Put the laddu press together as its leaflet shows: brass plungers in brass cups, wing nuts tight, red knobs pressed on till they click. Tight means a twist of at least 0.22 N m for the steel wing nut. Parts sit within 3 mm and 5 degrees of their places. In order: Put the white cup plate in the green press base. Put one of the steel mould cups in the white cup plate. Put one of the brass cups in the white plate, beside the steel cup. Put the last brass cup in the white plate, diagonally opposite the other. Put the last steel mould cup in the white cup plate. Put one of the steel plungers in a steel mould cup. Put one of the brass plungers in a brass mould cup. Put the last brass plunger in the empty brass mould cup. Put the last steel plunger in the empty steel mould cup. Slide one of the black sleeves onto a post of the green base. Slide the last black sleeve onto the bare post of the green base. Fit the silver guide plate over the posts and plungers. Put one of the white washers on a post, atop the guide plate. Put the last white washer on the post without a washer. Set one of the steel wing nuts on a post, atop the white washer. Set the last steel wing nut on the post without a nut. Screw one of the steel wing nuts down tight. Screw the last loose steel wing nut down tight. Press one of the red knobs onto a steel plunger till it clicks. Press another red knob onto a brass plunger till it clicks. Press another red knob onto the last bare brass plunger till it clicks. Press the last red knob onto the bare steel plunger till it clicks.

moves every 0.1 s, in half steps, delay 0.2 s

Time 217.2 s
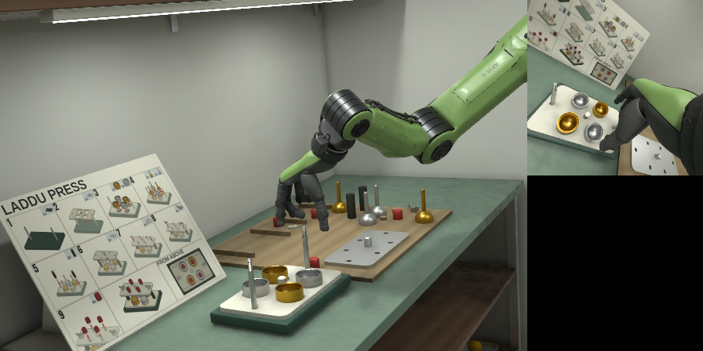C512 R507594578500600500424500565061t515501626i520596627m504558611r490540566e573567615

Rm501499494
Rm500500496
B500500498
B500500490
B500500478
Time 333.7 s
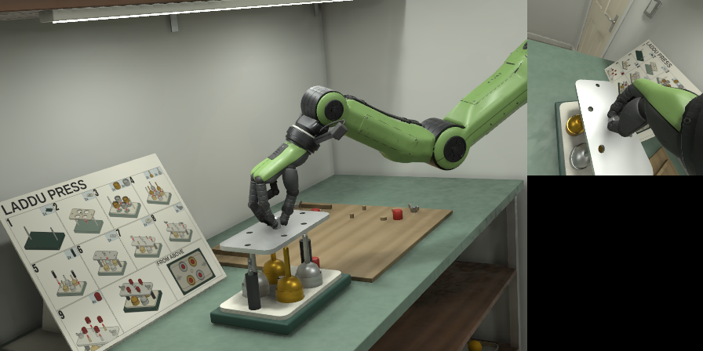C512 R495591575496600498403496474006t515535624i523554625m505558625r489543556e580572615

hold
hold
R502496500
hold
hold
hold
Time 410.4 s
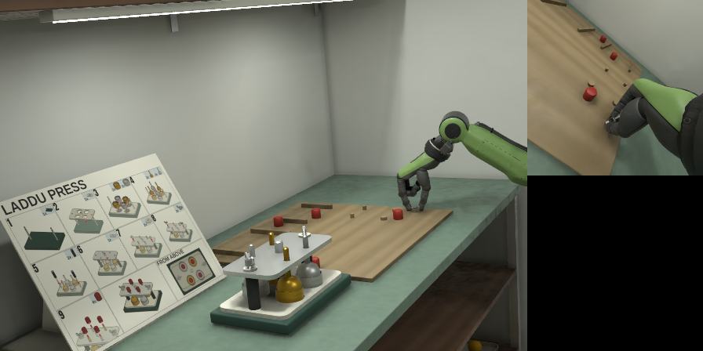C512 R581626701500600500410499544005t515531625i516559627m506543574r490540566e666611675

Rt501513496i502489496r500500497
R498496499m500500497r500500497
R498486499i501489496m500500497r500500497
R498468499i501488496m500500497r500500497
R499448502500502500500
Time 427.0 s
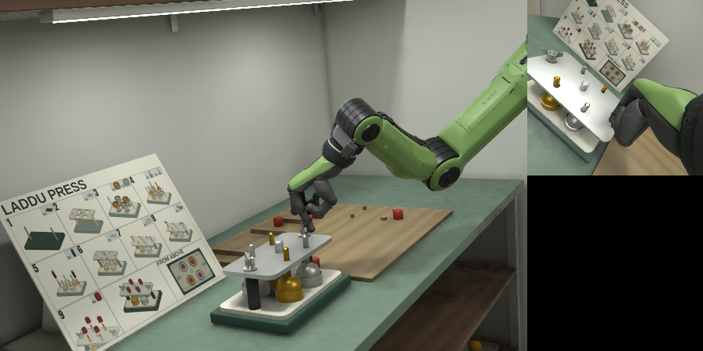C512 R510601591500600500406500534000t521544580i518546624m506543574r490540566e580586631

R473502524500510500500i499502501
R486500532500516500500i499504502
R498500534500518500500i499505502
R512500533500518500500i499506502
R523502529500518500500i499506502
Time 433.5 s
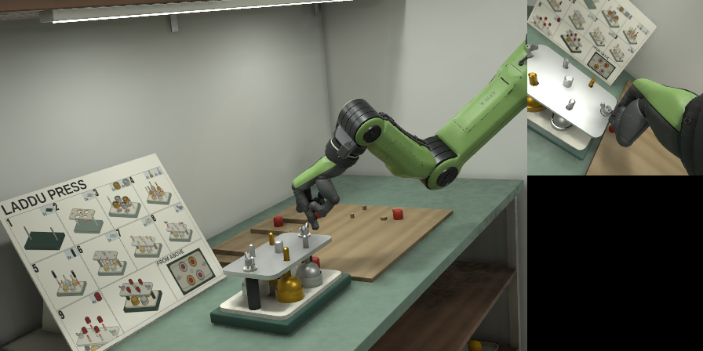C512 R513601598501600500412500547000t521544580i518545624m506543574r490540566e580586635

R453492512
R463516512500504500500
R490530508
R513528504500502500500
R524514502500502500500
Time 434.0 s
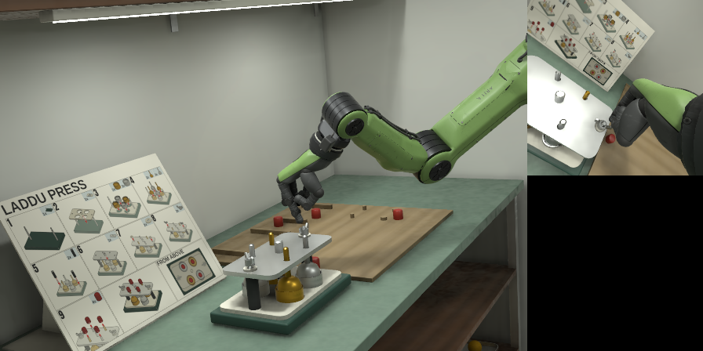C512 R506599600501600500413501549000t521544580i517547624m506543574r490540566e577582633

R523504498
R519502495
R520502491500498500500i501497499
R520500489500496500500i501492498
Ri502489497
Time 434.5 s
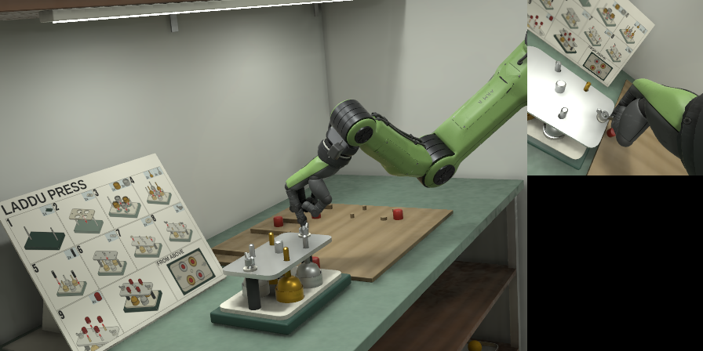C512 R510602600500600500413500550000t521544580i516555627m506543574r490540566e579584636

R511502494500498498500i502485496
Ri502482495
Ri502481495
Ri503480494
R512502492500498498500i504479493
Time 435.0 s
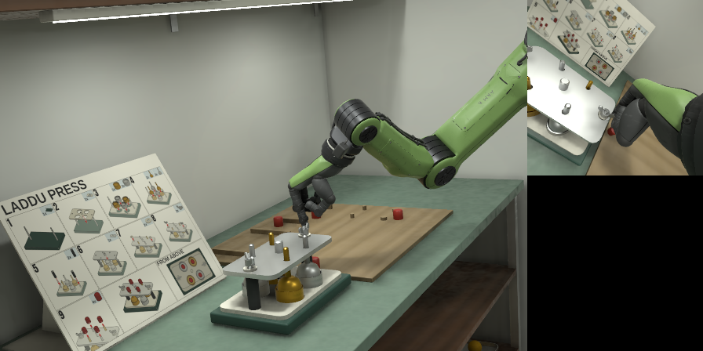C512 R511602599500600500412500548000t521544580i515559627m506543574r490540566e580585636

R515502486500496498500i504478493
R515502484500494498500i504477492
R513502484i502476491
Ri504475491
Ri505473490
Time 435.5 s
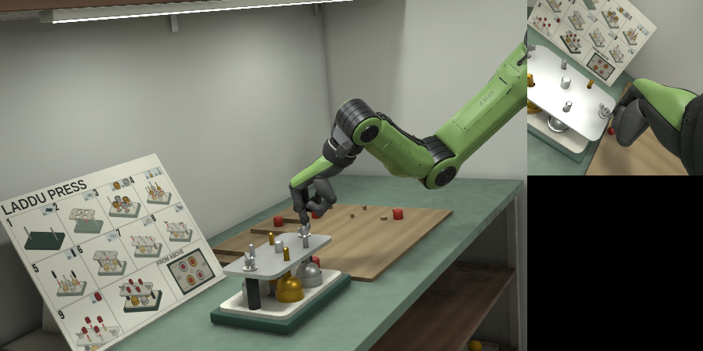C512 R512602599500600500411500546000t521544580i515559627m506543574r490540566e580585636

Ri505472490
R503502492500502500500i506471489
R487500504500508500500i505472489
R476494508500510500500i505473489
R479484502i505477489
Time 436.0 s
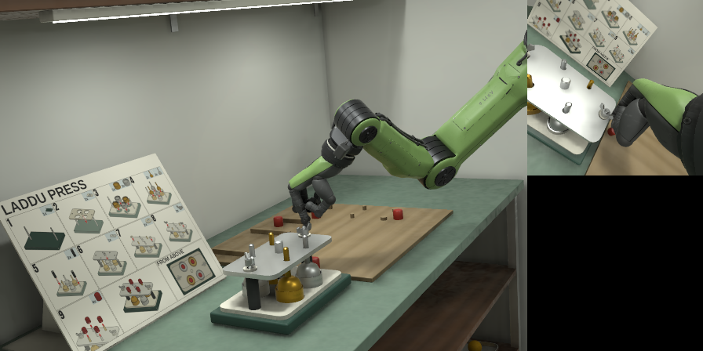C512 R511602599500600500412500547000t521544580i516553626m506543574r490540566e580585636

R489470496i504480489
R497462495i503485492
R498466498i501494497
R498482500500500500500i499506503
R500496502i498509504
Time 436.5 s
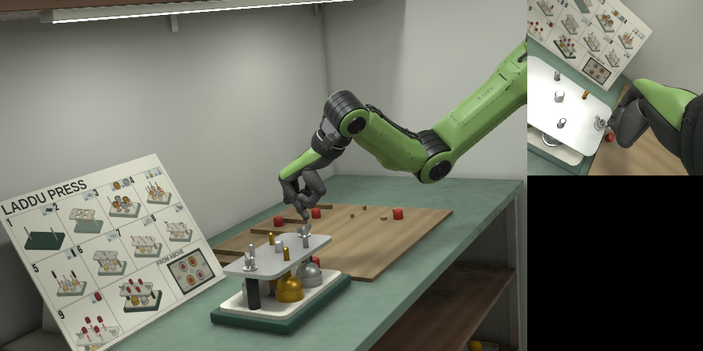C512 R507596599500600500413500549000t521542581i519537620m506543574r490540566e577582634

R500500502
R500498500i499504502
R500494498i500502501
R498486498i500502501
R495474495500496500500
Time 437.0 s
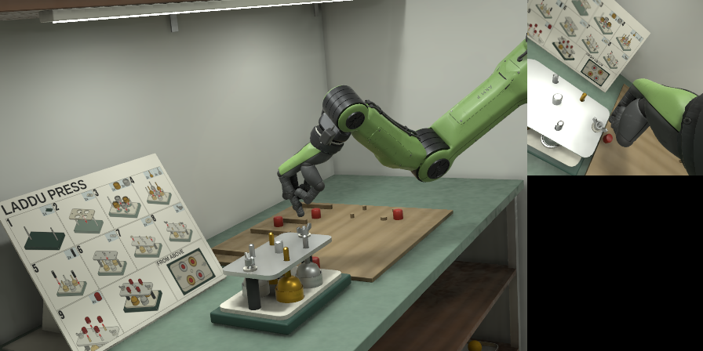C512 R507595600501600500413500550000t521544581i517546624m506543574r490540566e576581633

R491460484500488500500
R482456464500476500500
R468462439500464500500
R456474417500454500500
R446486397500448502500
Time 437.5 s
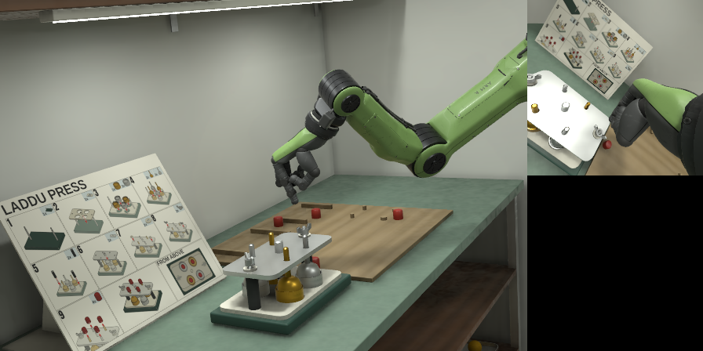C512 R504586595501600500408500539000t521544580i518547624m506543574r490540566e574577630

R440494385500446502500
R438498383500448502500
R443502390500454502500
R452508406498462502500
R464514428498472502500
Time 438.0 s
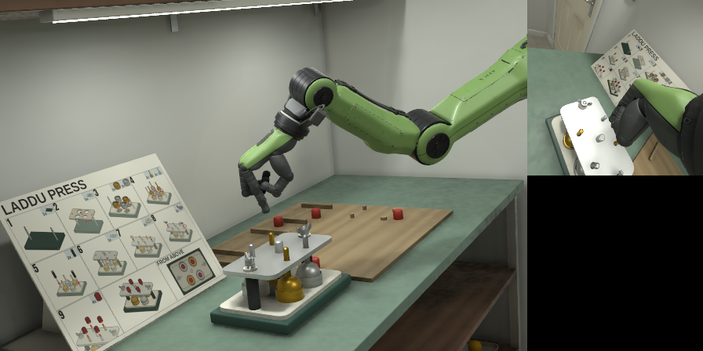C512 R490584571501600501400501498000t521544580i518547624m506543574r490540566e570566609

R476520453497482504500
R487526471497490504500
R494530487500496502500
R497524495
hold
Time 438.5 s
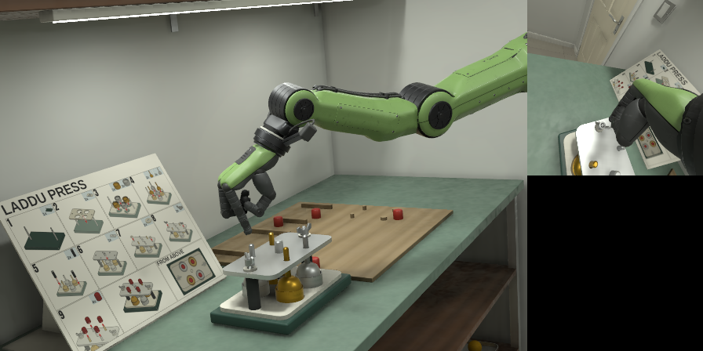C512 R482589554500600500403500475000t521544580i518547624m506543574r490540566e569551597

R500504500
hold
R500500498500500500500
hold
hold
hold
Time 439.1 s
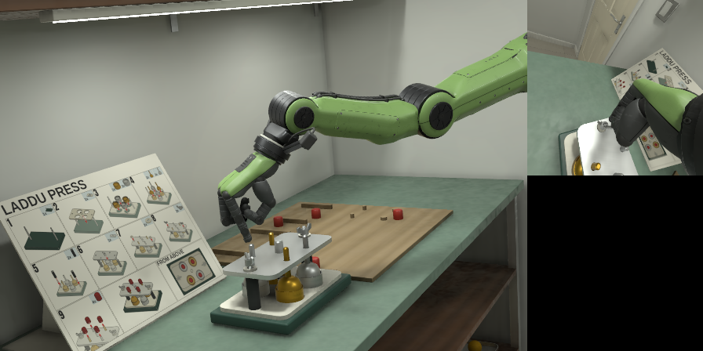C512 R482591554500600500403500474000t521544580i518547624m506543574r490540566e569552597

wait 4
R513518517500508500500
R527534529500516500500
R527546517500510500500
R518540491500500500500
R505528470500490498500
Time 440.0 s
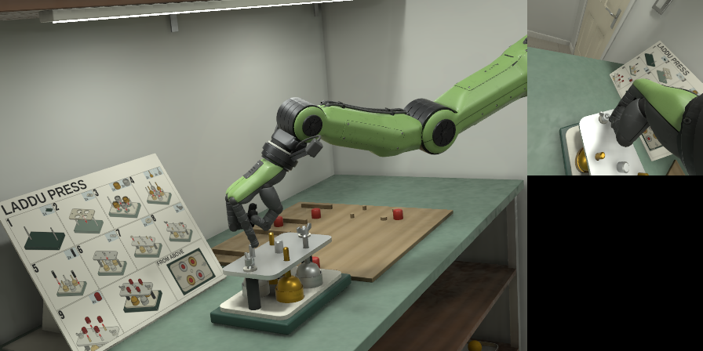C512 R484595557500600500402500480000t521544580i518547624m506543574r490540566e571560599

R493514462500486500500
R479502468500486500500
R473502483500486500500
R470498497497490504500
R470500507497496508500i499503501
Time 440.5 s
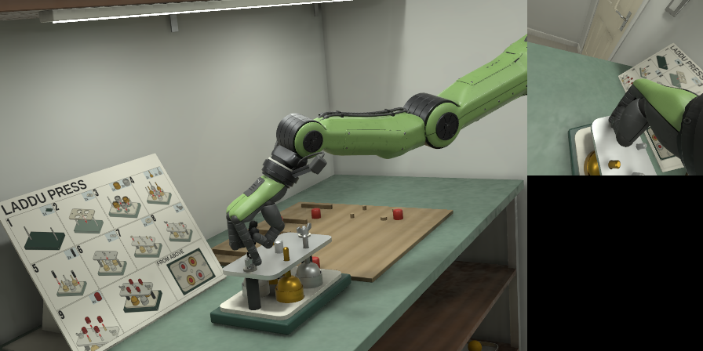C512 R484601551500600500404500472000t521544580i518545624m506543574r490540566e571557596

R474502520497502508500e492480509
R480502531499506504500i499504501e492490513
R492498535500510498500i499504501e495508515
R506504536503512492500i499504501e499540518
R515502529503514492500
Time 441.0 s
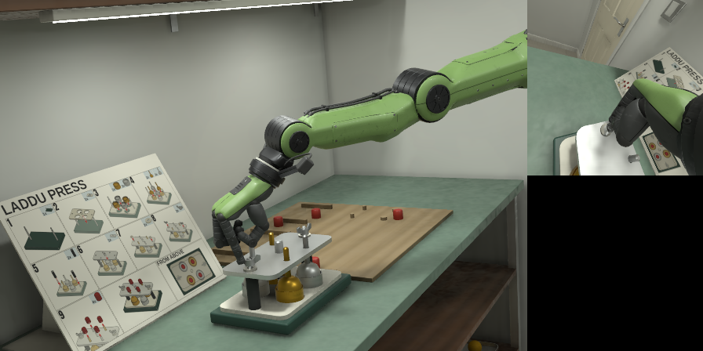C512 R478600553496600498405496470000t521544580i517546624m506543574r490540566e568544595

R526504523503516496500i499504501
R537502509500512498500
R539502497i499503501
R532500481500498500500
R522500469500492500500i500499500
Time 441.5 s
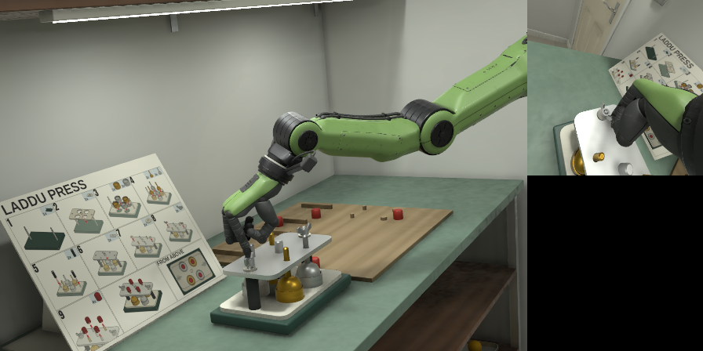C512 R483601559500600500402500482000t521544580i517551625m506543574r490540566e570560601

R509500463500490500500i500498499
R497500459500488500500
R484500465500486500500i500499500
R475500471500486500500i500498500
R468502486499490504500i500498500
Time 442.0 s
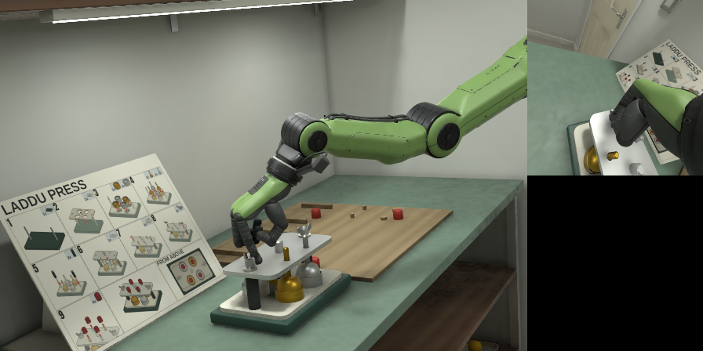C512 R486601553500600500403500475000t521544580i517549625m506543574r490540566e572562598

R467500504497494508500i500501500
R471500523497500506500
R478500533497504504500i499505502
R488500534500508498500
R498500534503510492500
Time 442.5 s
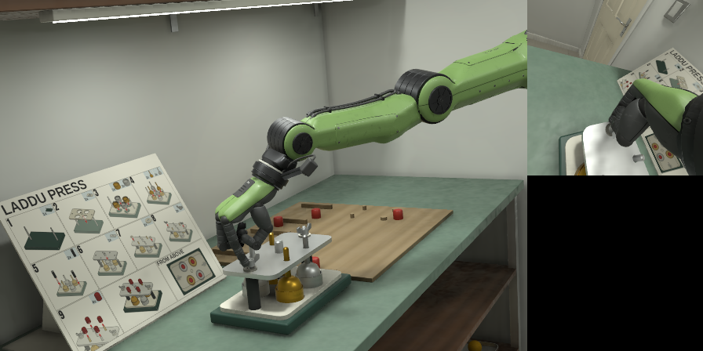C512 R479601552497600498405496469000t521544580i518546623m506543574r490540566e568545594

R509502528503512492500
R520502522503516496500
R530502514502514500500i500498499
R536500503500508500500i500497499
R534500490i500497499
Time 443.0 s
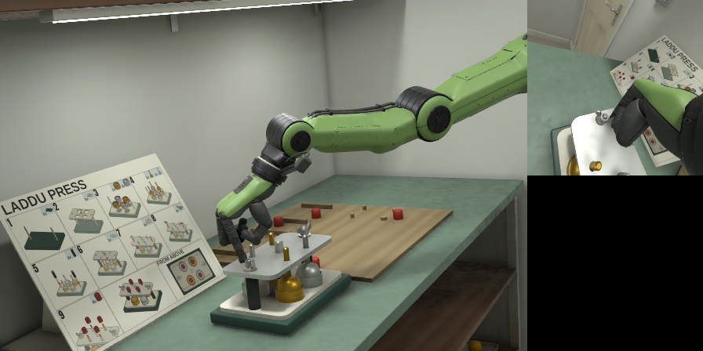C512 R480601559500600500402500480000t521544580i517551626m506543574r490540566e569553598

R529500477500496500500i500498499
R518500467500490500500i500497499
R505500460500488500500i500496499
R493500462500488498500i501494498
R480500466500486500500
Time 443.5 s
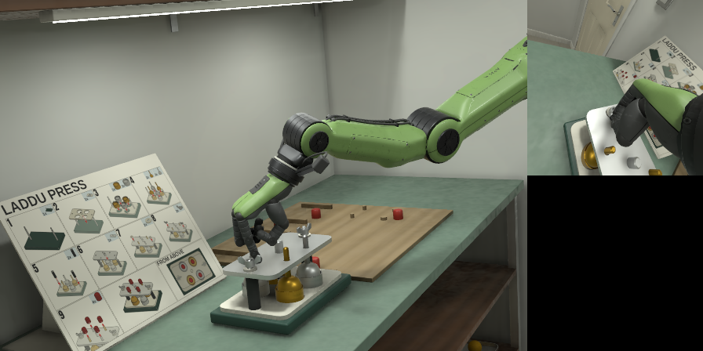C512 R486601556500600500402500480000t521544580i517552626m506543574r490540566e572564600

R471500479500488502500i501496499
R467500494497490506500i500499500
R470500511497496508500
R473498526497502508500i499502501
R482500533500506502500i499503501
